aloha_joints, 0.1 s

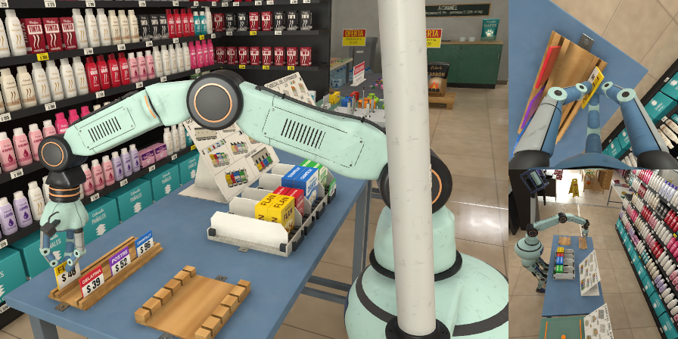R joints -23 55 52 6 60 13, 614 303 63, 4 17 -98, 99 11 6, 1, tips 0 -10 147, 6 5 146, -6 5 146. Torso joints 279. Base. Camera -170 755 565, 50 -79 -35, -85 -53 -3
[-0.399, 0.960, 0.904, 0.104, 1.051, 0.234, 0.01, 0.000, -0.010, 0.147, 0.006, 0.005, 0.146, -0.006, 0.005, 0.146, 0.279, 0.000, 0.000, 0.000]

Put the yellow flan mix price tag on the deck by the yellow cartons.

[-0.399, 0.900, 0.910, 0.101, 1.104, 0.240, 0.00, 0.000, 0.000, 0.142, -0.003, -0.003, 0.140, 0.003, -0.002, 0.141, 0.279, 0.000, 0.000, 0.000]
